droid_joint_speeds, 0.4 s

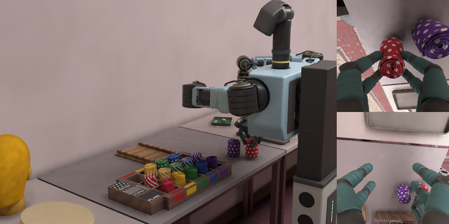R joints 115 83 -113 121 -86 89 34, 401 -337 991, 0 0 -100, -100 -6 0, 66, tips 19 -41 131, 19 41 131, -19 42 131, -19 -42 131. L joints 83 -14 -100 92 -99 72 97, 270 -189 897, -3 -19 -98, 98 -19 1, 31, tips 19 22 132, 19 -25 132, -19 -23 132, -19 23 132. Torso joints 705. Base. Camera -633 1519 1536, 60 -76 -25, -78 -62 -2

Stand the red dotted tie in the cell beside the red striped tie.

[0.00, 0.00, 0.00, 0.00, 0.00, 0.00, 0.00, 0.40, 0.000, 0.000, 0.000, 0.000, 0.000, 0.000, 0.000, 0.000, 0.000, 0.000, 0.000, 0.000, 0.09, 0.01, 0.12, 0.04, 0.09, 0.10, 0.01, 0.90, 0.000, -0.001, -0.001, 0.000, 0.009, -0.001, 0.000, 0.010, -0.001, 0.000, -0.011, -0.001, 0.000, 0.000, 0.000, 0.000]
